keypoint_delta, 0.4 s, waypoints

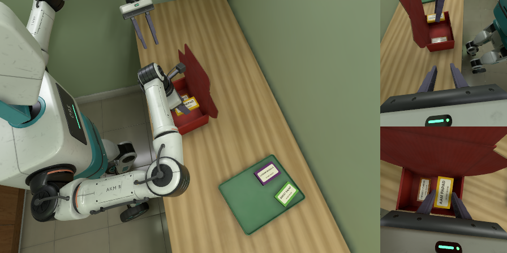R -51 712 422, 31 94 15, 44 0 -90, 51. L -198 649 707, 26 82 -51, -89 0 -45, 44. Base. Camera 1685, -3 91 42, 100 3 0

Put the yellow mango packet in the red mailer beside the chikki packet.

R503510502502500491494500509 L499501499501499500500499501 B500500500
